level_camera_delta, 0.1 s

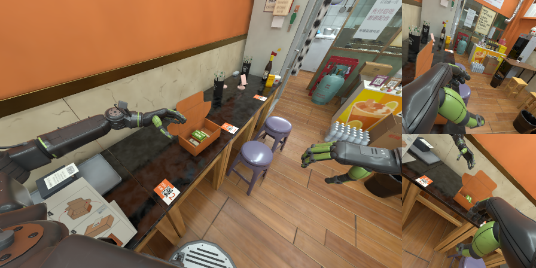R 336 344 201, -21 96 17, -77 -27 59, 56, tips 15 12 125, 21 82 125, 4 82 125, -12 83 121, -28 85 109. L -96 362 412, 81 48 -33, -47 19 -86, 80, tips 15 1 124, 21 -94 126, 4 -94 125, -12 -95 122, -27 -92 108. Base. Camera 646, 0 70 72, 100 0 0

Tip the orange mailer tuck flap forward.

R501500500500500500501t500500500i500500500m500500500l500501500 L501500500500500500500t500500500i500500500m500500500r500500500l499497499 B520467546
